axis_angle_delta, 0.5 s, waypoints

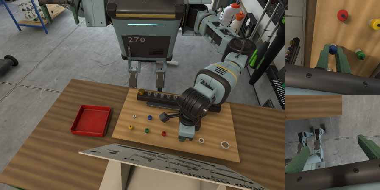R 253 -350 324, 0 0 -100, 0 -100 0, 110. L 616 171 38, 1 0 -100, -99 14 -1, 17. Base. Camera 942 42 629, -67 -5 -74, -7 100 -1

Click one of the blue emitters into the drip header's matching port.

left position: -5.5 1.3 3.9; rotation: -0.03 -0.18 -0.98 0.7; gripper: 0.0
base: 0.0 0.0 0.0
